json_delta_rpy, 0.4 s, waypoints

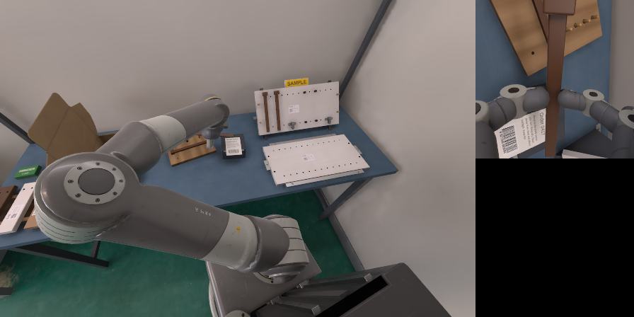R 609 15 155, 53 -3 -85, 79 -34 50, 9, tips 0 -18 158, 30 101 174, 0 14 159, -30 101 174. Base. Head -23 53. Camera 9 128 747, 56 -24 -79, -39 -92 0

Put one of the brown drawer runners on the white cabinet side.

{"arm": {"position": {"x": -42.6, "y": -117.9, "z": -1.4}, "rotation": {"roll": 9.5, "pitch": -4.1, "yaw": -23.2}, "grip": 0.00, "thumb": {"thumb_x": 0.0, "thumb_y": 16.6, "thumb_z": -10.6}, "index": {"index_x": 0.0, "index_y": 0.4, "index_z": -0.3}, "middle": {"middle_x": 0.0, "middle_y": -24.0, "middle_z": -15.9}, "ring": {"ring_x": 0.0, "ring_y": 0.4, "ring_z": -0.3}}, "head": {"pan": 0.1, "tilt": 0.0}}
